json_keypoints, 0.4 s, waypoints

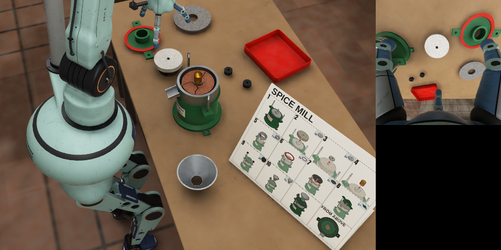R 253 228 208, 0 1 -100, 50 86 1, 142, tips 0 -91 141, 79 45 142, -79 46 142. Base. Camera -63 -894 1275, 20 54 -82, 94 -34 0
{"arm": {"points": [253.0, 227.0, 327.5, 212.4, 158.1, 206.8, 293.8, 298.3, 208.3], "thumb": [0.0, -91.3, 141.0], "index": [78.9, 45.5, 141.8], "middle": [-78.5, 45.7, 141.6]}, "base": [0.0, 0.0, 0.000]}

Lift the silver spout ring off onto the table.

{"arm": {"points": [278.7, 92.0, 366.1, 238.1, 22.0, 246.0, 319.6, 162.1, 246.1], "thumb": [0.0, -90.6, 141.9], "index": [79.2, 45.6, 141.6], "middle": [-78.6, 45.8, 141.5]}, "base": [-0.1, 0.1, 0.000]}
